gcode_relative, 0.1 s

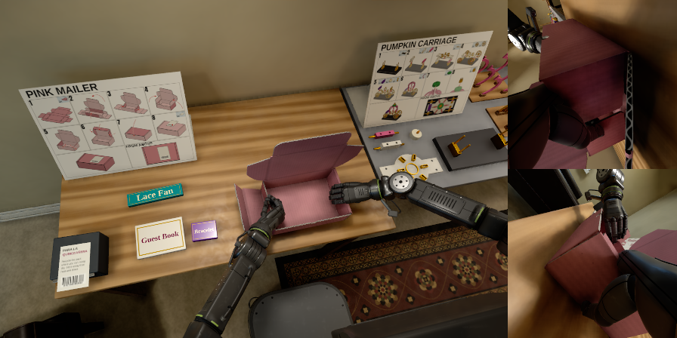R 431 -102 16, 25 28 -93, -1 96 29, 12, tips 10 28 103, 17 52 104, 4 53 104, -11 54 102, -23 57 92. L 453 128 47, 89 2 -45, -2 100 0, 0, tips 13 -35 104, 15 -45 105, 3 -45 104, -9 -35 95, -23 -41 92. Base. Camera 176 286 925, 41 -14 -90, -20 -98 6

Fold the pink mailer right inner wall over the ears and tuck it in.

T1 G91 G1 X0.0 Y0.0 Z0.0 A0.0 B0.0 C0.0 S0.0
T1 M100 (thumb) 0.1 -0.9 0.2
